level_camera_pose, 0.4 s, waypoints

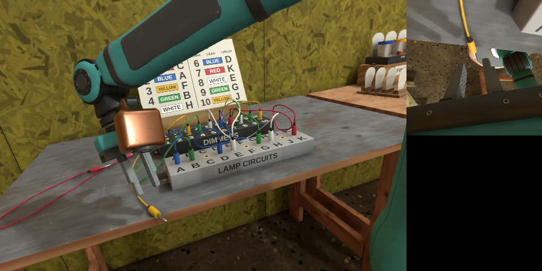R -142 242 379, 28 91 -31, 74 0 68, 28. Camera 312, -4 36 93, 99 11 0
R464561345528591469574500568028

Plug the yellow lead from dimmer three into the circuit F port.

R464574345546574451573500568028
